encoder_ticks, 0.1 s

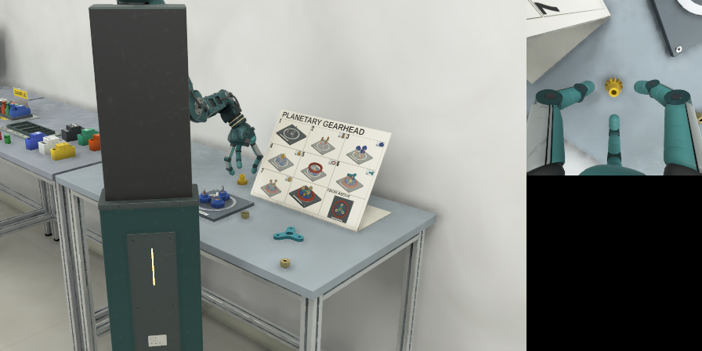R joints 29 32 56 -40 -86 -92, 458 -293 57, 0 0 -100, 42 91 0, 68, tips 0 -42 153, 37 21 152, -36 21 152. Torso joints 822. Base. Camera -1507 -63 745, 93 -14 -34, -15 -99 1
2383,2407,2687,1594,1072,1001,68,0,-42,153,37,21,152,-36,21,152,822,0,0,2048

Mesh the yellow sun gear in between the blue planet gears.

2382,2411,2674,1593,1078,1009,68,0,-42,153,36,21,153,-36,21,152,822,0,0,2048
